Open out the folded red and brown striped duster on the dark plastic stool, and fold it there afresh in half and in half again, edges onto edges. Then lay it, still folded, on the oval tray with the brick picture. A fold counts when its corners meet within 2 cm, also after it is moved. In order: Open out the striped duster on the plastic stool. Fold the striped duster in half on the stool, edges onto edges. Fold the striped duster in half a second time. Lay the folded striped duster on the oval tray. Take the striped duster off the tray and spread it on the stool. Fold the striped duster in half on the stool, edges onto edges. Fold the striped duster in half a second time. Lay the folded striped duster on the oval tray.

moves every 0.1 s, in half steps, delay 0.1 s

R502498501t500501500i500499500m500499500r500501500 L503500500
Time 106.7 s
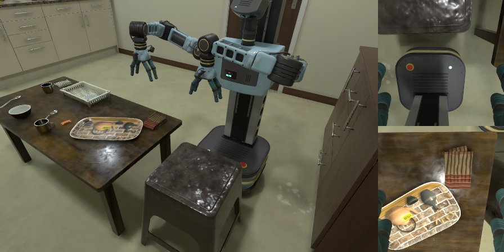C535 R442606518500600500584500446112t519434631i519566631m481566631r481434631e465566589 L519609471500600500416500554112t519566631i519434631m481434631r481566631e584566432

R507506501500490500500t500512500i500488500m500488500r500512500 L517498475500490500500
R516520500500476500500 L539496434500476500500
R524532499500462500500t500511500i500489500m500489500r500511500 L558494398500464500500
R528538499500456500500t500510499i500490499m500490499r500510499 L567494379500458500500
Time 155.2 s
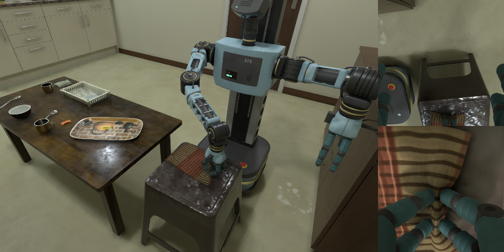C535 R529678419500600500576500435001t519488631i519505632m481503631r481486631e502604488 L606606371500600500439500421112t519566631i519434631m481434631r481566631e652574428

R498502503498500499500t500526485
R490480510493500492500
R478456518487500484500e414480529
R469436527482500478500e388470542
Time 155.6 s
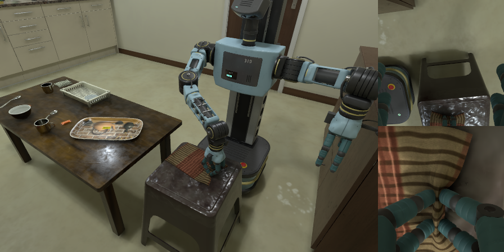C535 R528675420503600497576496435000t519488630i519505631m481503631r481486630e495603490 L606606371500600500439500421112t519566631i519434631m481434631r481566631e652574428

R463432534479500476500
R457440542477500471500
R448450550475500467500
R440462557472500465500
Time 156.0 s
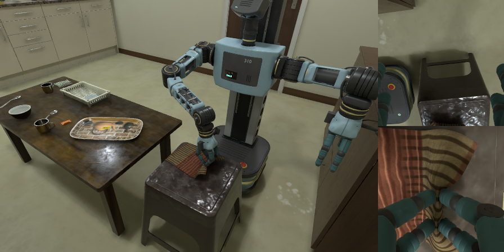C535 R521665426518597483574475437000t519488630i519505632m481503631r481486630e475599502 L606606371500600500439500421112t519566631i519434631m481434631r481566631e652574428

R436470559472500465500
R436484559473500466500
R436496559475500470500
R437512557480500474500
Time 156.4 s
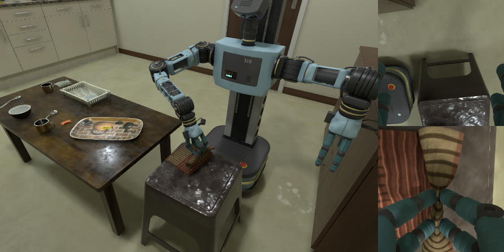C535 R511662436537587468567451443000t519489630i519505632m481504631r481487630e460603523 L606606371500600500439500421112t519566631i519434631m481434631r481566631e652574428

R440524554482500478500
R444532552483498479500
R444538552485500480500e487518581
R444538552485500480500e492516575
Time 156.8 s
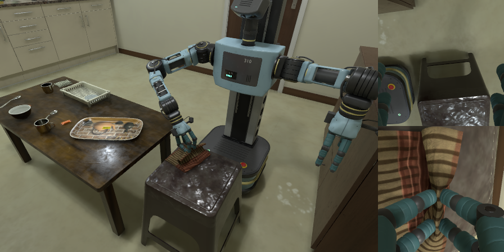C535 R501666444547578459560438450000t519489630i519505632m481504631r481487630e456607539 L606606371500600500439500421112t519566631i519434631m481434631r481566631e652574428

R446538549485500483500e497514566
R463526534489500489500
hold
hold
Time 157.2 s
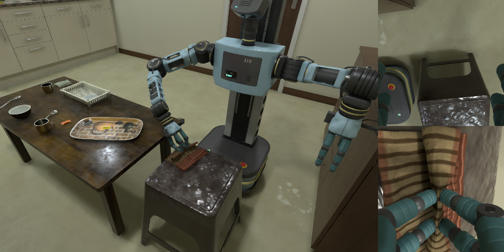C535 R494671451553571454554430454000t519489630i519505632m481504631r481487630e455608548 L606606371500600500439500421112t519566631i519434631m481434631r481566631e652574428

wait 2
Rt500524487i500463470r500536477
Rt500515493i500474482m500477483r500525486
Rt500496500i500502496m500503497r500503498
Rt500483501i500522499m500524500r500485501
Rt500480501i500526499m500527500r500481501
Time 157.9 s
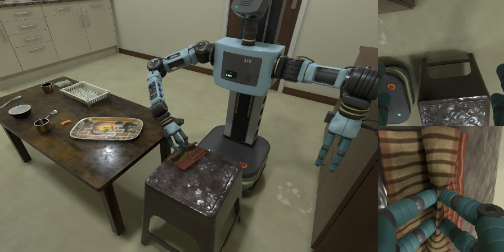C535 R494671451553571454554430454003t519488629i519507631m481507630r481487629e455608548 L606606371500600500439500421112t519566631i519434631m481434631r481566631e652574428

Rt500482501i500526500m500527500r500480501
Rt500493500i500513500m500512500r500490500
Ri500504500m500503500r500497500
R496498505i500498500r500502500
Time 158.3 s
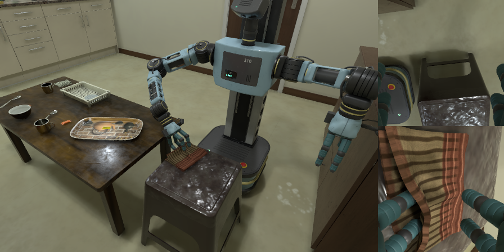C535 R494671451553571454554430454047t519469631i519531630m481532631r481469631e455609548 L606606371500600500439500421112t519566631i519434631m481434631r481566631e652574428

R482494516t500506500i500490499m500490499r500510499
R468486528t500511498i500482496m500482496r500518496
R463474534507500508500t500514497i500480495m500480495r500520495
R467462530515500517500t500509498i500487497m500487497r500513497
